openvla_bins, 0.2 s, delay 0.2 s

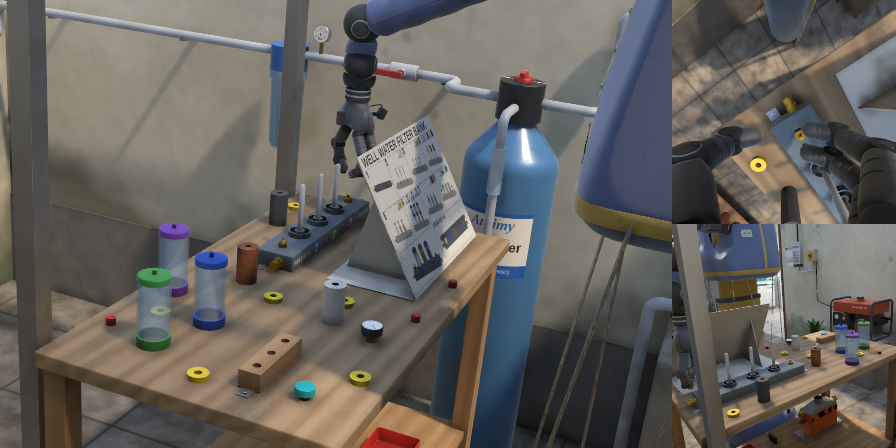R 37 -122 2348, -8 94 34, 49 33 -81, 45, tips 0 -37 165, 15 30 160, -15 30 160. Base. Camera 798, 8 -93 -35

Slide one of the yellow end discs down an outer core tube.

112 134 130 125 153 139 72 128 127 128 128 128 128 128 128 128 128 128 128
